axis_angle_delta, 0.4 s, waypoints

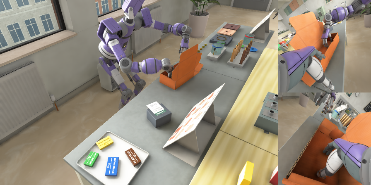R 579 -12 17, 1 0 -100, 23 97 1, 64, tips 15 7 124, 23 86 126, 6 86 125, -10 40 66. L 471 262 103, -11 -20 -97, -63 77 -9, 94, tips 15 8 124, 24 -99 126, 6 -102 125, -10 -40 66. Base. Camera 1231 -1147 925, -53 58 -62, 76 65 -3

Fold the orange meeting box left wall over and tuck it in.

right position: 0.0 -0.2 -1.0; rotation: -0.71 0.69 -0.13 0.5; gripper: 6.4; thumb: 0.0 0.0 0.0; index: 0.0 0.1 0.0; middle: 0.0 0.1 0.1; ring: 0.0 0.0 0.0
left position: 0.5 1.0 -4.0; rotation: 0.51 -0.54 -0.67 14.6; gripper: 9.4; thumb: 0.0 0.1 0.0; index: 0.0 -0.3 -0.1; middle: 0.0 0.0 0.0; ring: 0.0 0.0 0.0
base: 0.0 0.0 0.0
